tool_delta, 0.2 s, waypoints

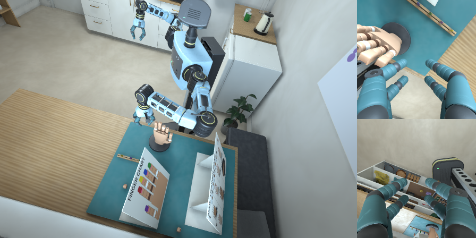R -199 761 1326, -13 98 -17, 98 15 14, 31, tips 19 -24 131, 19 24 131, -19 23 131, -19 -24 131. L -66 825 593, -1 100 1, -95 -1 -32, 32, tips 19 24 131, 19 -24 131, -19 -24 131, -19 24 131. Base. Camera 1051, 12 79 60, 99 -15 0

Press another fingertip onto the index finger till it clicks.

R499501499500500500501t500499500i500500500m500500500r500500500 L574479476497496475501t500500500i500500500m500501500r500500500 B500500500
